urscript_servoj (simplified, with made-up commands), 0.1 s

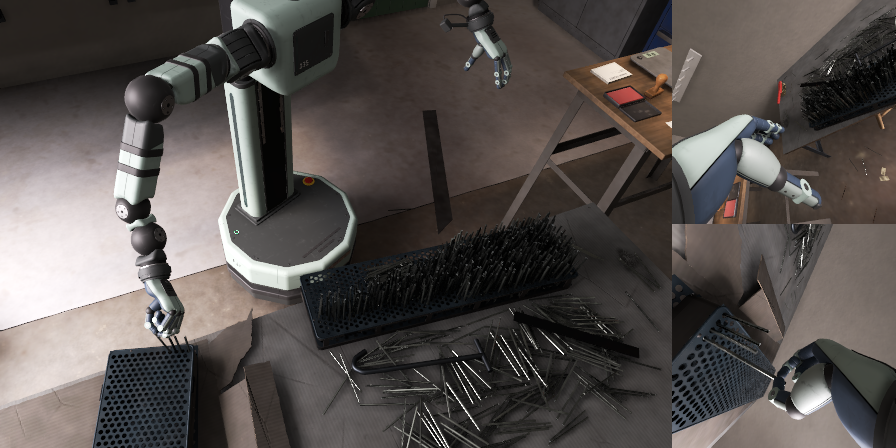R joints 137 64 -43 81 -37 21 -107, 389 -720 173, 23 -78 -59, 96 29 -2, 0, tips 15 31 91, 16 44 92, 6 37 56, -8 35 49. L joints 152 41 47 113 60 -8 -23, 504 220 409, 0 0 -100, -100 0 0, 81, tips 13 10 103, 18 -89 104, 3 -89 105, -11 -90 102. Torso joints 623. Base. Camera 987 -880 1161, -42 49 -76, 73 68 4
right: servoj([2.3987, 1.1206, -0.7518, 1.4169, -0.6536, 0.3697, -1.8589])
right: rq_move(255)
right: set_thumb([0.015, 0.031, 0.091])
right: set_index([0.016, 0.044, 0.092])
right: set_middle([0.006, 0.037, 0.056])
right: set_ring([-0.008, 0.035, 0.049])
left: servoj([2.6514, 0.7125, 0.8281, 1.9736, 1.0391, -0.1327, -0.3966])
left: rq_move(0)
left: set_thumb([0.013, 0.010, 0.103])
left: set_index([0.018, -0.089, 0.104])
left: set_middle([0.003, -0.089, 0.105])
left: set_ring([-0.011, -0.090, 0.102])
set_torso([0.623])
set_base([0.000, 0.000, 0.0000])

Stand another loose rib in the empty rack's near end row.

right: servoj([2.4019, 1.1185, -0.7588, 1.4291, -0.6640, 0.3843, -1.8673])
right: set_thumb([0.015, 0.035, 0.089])
right: set_index([0.016, 0.041, 0.091])
set_base([0.000, 0.000, 0.0001])
